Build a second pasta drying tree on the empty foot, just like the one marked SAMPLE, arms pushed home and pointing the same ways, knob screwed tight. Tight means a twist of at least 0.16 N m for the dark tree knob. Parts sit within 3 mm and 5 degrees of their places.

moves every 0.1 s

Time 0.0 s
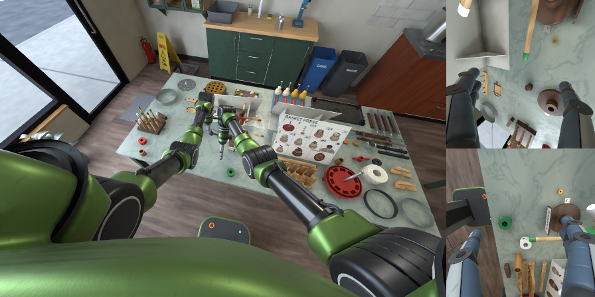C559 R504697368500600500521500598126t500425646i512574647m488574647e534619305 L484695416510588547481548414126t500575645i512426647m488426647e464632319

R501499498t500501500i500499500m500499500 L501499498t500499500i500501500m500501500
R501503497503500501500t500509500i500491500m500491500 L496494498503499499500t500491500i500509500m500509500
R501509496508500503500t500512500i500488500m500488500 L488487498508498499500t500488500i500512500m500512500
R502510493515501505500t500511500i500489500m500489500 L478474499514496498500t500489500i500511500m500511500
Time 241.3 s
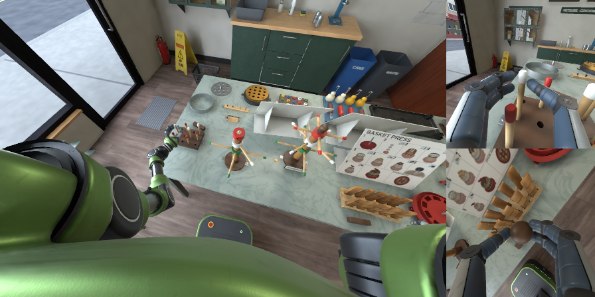C559 R698672253529584546539533414028t500477645i512522646m488522646e605644226 L424696406502503600600500498018t500518645i512483646m488484646e438653283

Lt500497500i500504500m500504500
Lt500497500i500504500m500504500
Lt500497500i500504500m500504500
Lt500497500i500504500m500504500
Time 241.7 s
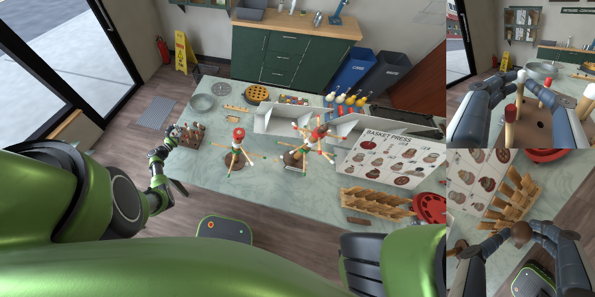C559 R698672253529584546539533414028t500477645i512522646m488522646e605644226 L424696406502503600600500498011t500515645i512487646m488488646e438653283

Lt500501500i500499500m500504500
Lt500499500i500501500m500501500
Lt500496499i500503499m500502499
Lt500492497i500506498m500504498
Lt500491496i500507497m500506497
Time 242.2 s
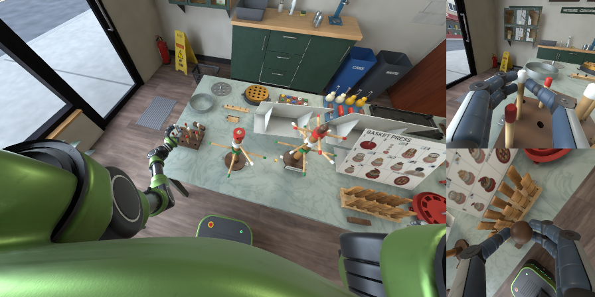C559 R698672253529584546539533414028t500477645i512522646m488522646e605644226 L424696406502503600600500498010t500515645i512488647m488489646e438653283

Lt500492497
Li500507497
Lm500506498
Li500507498
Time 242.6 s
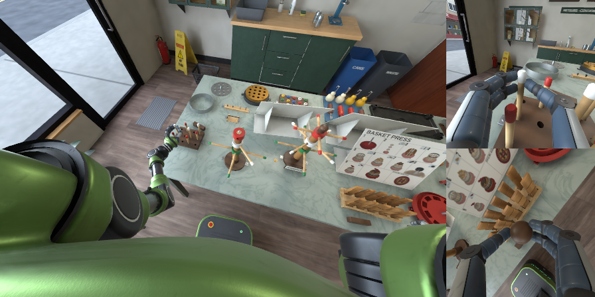C559 R698672253529584546539533414028t500477645i512522646m488522646e605644226 L424696406502503600600500498008t500514645i512488646m488489646e438653283

hold
hold
L499490500
L498480500
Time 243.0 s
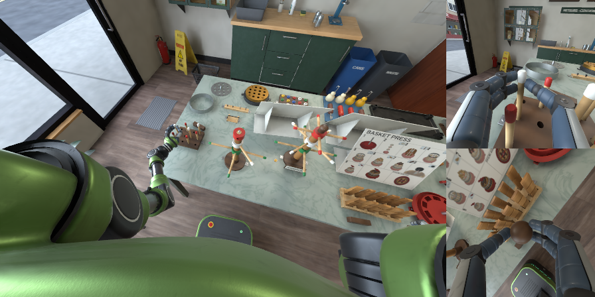C559 R698672253529584546539533414028t500477645i512522646m488522646e605644226 L424695406502503600600500498009t500514645i512488646m488489646e438653282

L498466499
L500456499500502501500
L509445501502507505500
L520436503503514510500
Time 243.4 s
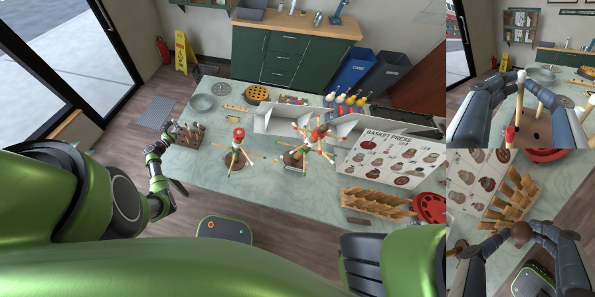C559 R698672253529584546539533414028t500477645i512522646m488522646e605644227 L425682407505503600600502495008t500514645i512488646m488490646e440654278

L535435503502521515500
L546439501500526519500
L555452497496528521500
L558467493493528521500
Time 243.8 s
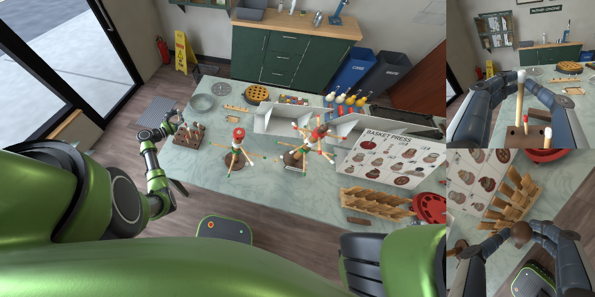C559 R698672253529584546539533414028t500477645i512522646m488522646e605644227 L440662407530506595593521470008t500514645i512488647m488490646e440654280

L558483491491525519500
L557495490489523516500
L557505490488521514500
L559512489487520512500
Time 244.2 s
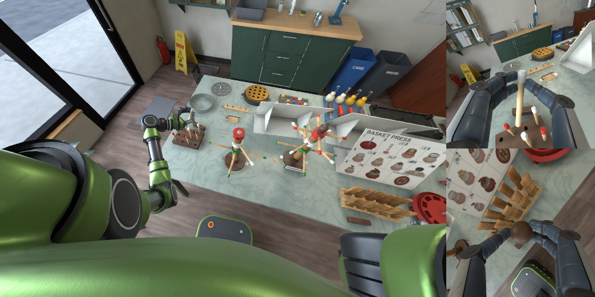C559 R698672253529584546539533414028t500477645i512522646m488522646e605644227 L460659403551525582575533443008t500514645i512488647m488490646e441652286

L564519487486520512500
L568525485485521512500
L571530483484522512500
L572533483483522512500
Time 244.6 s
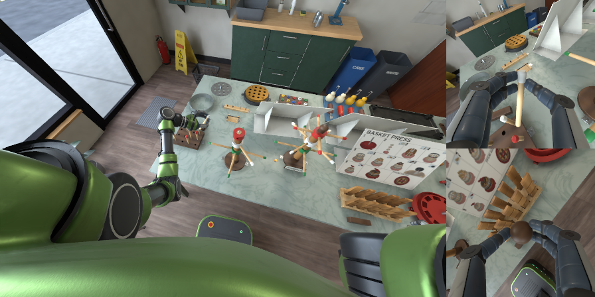C559 R698672253529584546539533414028t500477645i512522646m488522646e605644226 L483667398563546563554531422008t500514645i512488647m488490646e446650292

L572537483483521512500
L571540485483521512500
L570544489484520513500
L566545495484520514500
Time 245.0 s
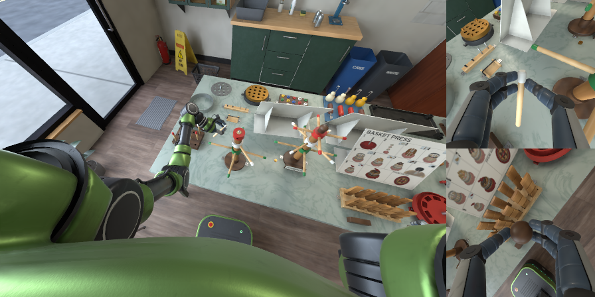C559 R698672252529584546539533414028t500477645i512522646m488522646e605644226 L507681393567565536529521407008t500514645i512488647m488490646e454645303

L554540503487516513500
L540533510490513512500
L527524515494509512500
L516512522497504512500
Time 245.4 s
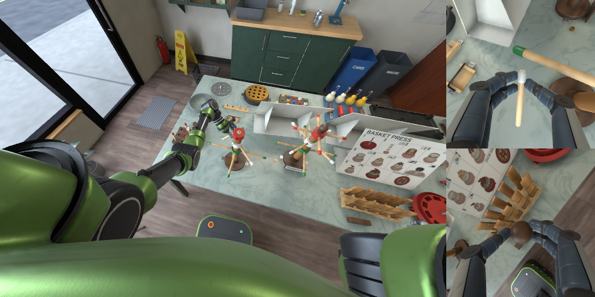C559 R698672252529584546539533414028t500477645i512522646m488522646e604644226 L523694394561578515511511401008t500514645i512488647m488490646e465631321

L508501527501500512500
L503492533503496512500
L503482540507491514500
L506471546511486517500
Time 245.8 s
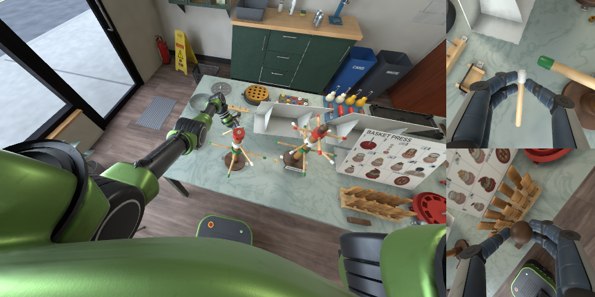C559 R698672252529584546539533414028t500477645i512522646m488522646e604644226 L526694406549585519511515402008t500514645i512488647m488490646e473611335

L518465540514485523500
L532462528516487528500
L546467504517492534500
L554475484518496537500
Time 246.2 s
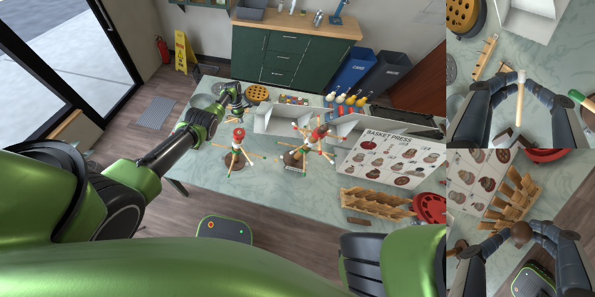C559 R698672252529584546539533414028t500477645i512522646m488522646e605644226 L534683417519590539518536409008t500514645i512488647m488490646e485603335

L551482468519497536500
L544486463520495532500
L536489460522492527500
L531488458525490522500
